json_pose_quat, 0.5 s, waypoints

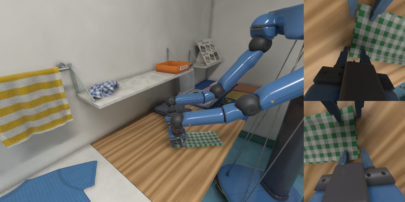R 626 -140 798, -3 30 -95, 100 -5 -5, 40. L 635 -30 797, -7 -29 -96, -100 5 5, 40. Base. Camera 811 650 1408, -6 -91 -41, -99 9 -6
{"right": {"position": [0.626, -0.140, 0.798], "rotation": [0.120, -0.719, -0.678, -0.091], "gripper": 0.040}, "left": {"position": [0.635, -0.030, 0.797], "rotation": [0.125, 0.685, -0.713, 0.082], "gripper": 0.040}, "base": [0.000, 0.000, 0.000]}

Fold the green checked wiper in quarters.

{"right": {"position": [0.626, -0.140, 0.793], "rotation": [0.121, -0.719, -0.678, -0.090]}, "left": {"position": [0.635, -0.030, 0.793], "rotation": [0.125, 0.685, -0.713, 0.083]}}
